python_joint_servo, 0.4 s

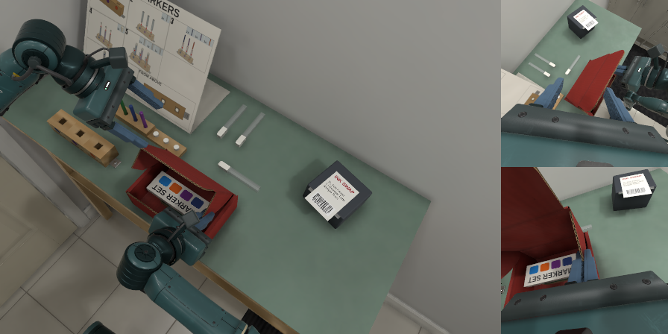R joints 81 18 -84 108 -151 94 88, 538 -11 125, 81 -2 -59, -3 -100 -2, 2. L joints 92 36 -55 77 -84 90 -27, 572 144 299, 29 -55 -79, -93 -36 -9, 76. Torso joints 342. Base. Camera 336 -211 869, 42 23 -88, 57 -82 6
right.servo_j([1.415, 0.318, -1.472, 1.892, -2.635, 1.634, 1.527])
right.gripper.move(0.002)
left.servo_j([1.609, 0.627, -0.958, 1.347, -1.460, 1.566, -0.465])
left.gripper.move(0.076)
torso.move(0.342)
base.move(0.000, 0.000, 0.000)

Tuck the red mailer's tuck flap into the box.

right.servo_j([1.415, 0.317, -1.471, 1.889, -2.632, 1.633, 1.526])
right.gripper.move(0.000)
left.servo_j([1.636, 0.396, -0.995, 0.992, -1.426, 1.634, -0.857])
